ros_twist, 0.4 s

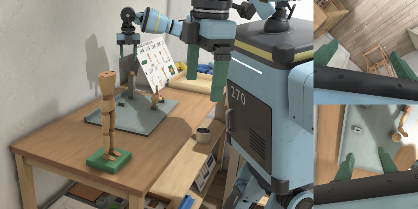R 354 -665 264, -1 1 -100, -99 10 1, 50. L 376 278 454, 0 0 -100, 0 100 0, 110. Base. Camera 607 781 634, -25 -89 -38, -97 26 4

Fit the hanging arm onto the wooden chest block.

right_twist: {linear: {x: -0.063, y: -0.198, z: -0.101}, angular: {x: -0.03, y: -0.01, z: -1.04}}
right_gripper: {position: 0.050}
left_twist: {linear: {x: 0.000, y: 0.000, z: 0.000}, angular: {x: 0.00, y: 0.00, z: 0.00}}
left_gripper: {position: 0.110}
cmd_vel: {linear: {x: 0.000, y: 0.000}, angular: {z: 0.000}}
